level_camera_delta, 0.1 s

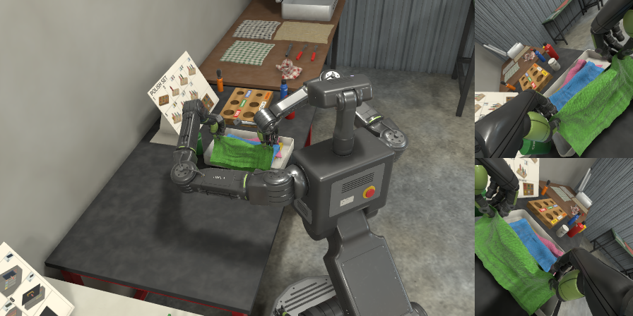R 41 1078 1454, 0 100 0, 12 -1 99, 2, tips 13 43 122, 22 59 125, 4 61 126, -13 56 122, -28 56 109. L -147 1076 1524, 0 100 1, -54 1 -84, 0, tips 18 -46 121, 21 -62 125, 4 -57 124, -12 -55 122, -28 -57 109. Base. Camera 1206, -4 61 79, 100 6 0

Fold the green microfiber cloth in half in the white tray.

R500500498500500500498t504512495i499489496m500494498r500499500l500500500 L499499499500500500500t499492497i499511497m500502499r500499500l500500500 B500500500
